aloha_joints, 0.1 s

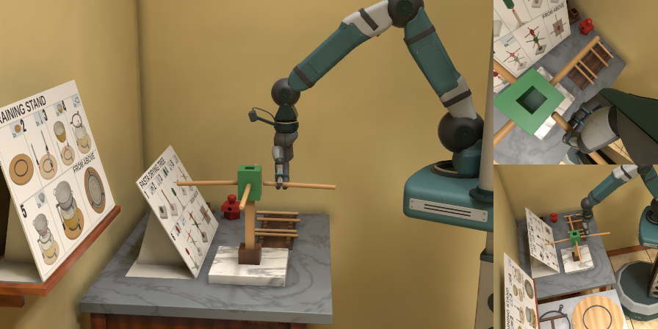R joints -23 22 112 48 87, 461 211 250, -28 53 -80, 34 -72 -60, 7, tips 15 35 125, 21 57 125, 4 57 125. Torso joints 695. Base. Camera -389 1697 754, 52 -81 -26, -84 -54 0
[-0.409, 0.376, 1.948, 0.842, 1.525, 0.07, 0.015, 0.035, 0.125, 0.021, 0.057, 0.125, 0.004, 0.057, 0.125, 0.695, 0.000, 0.000, 0.000]

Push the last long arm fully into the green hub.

[-0.407, 0.380, 1.936, 0.855, 1.501, 0.00, 0.017, 0.048, 0.121, 0.021, 0.048, 0.122, 0.004, 0.053, 0.124, 0.695, 0.000, 0.000, 0.000]
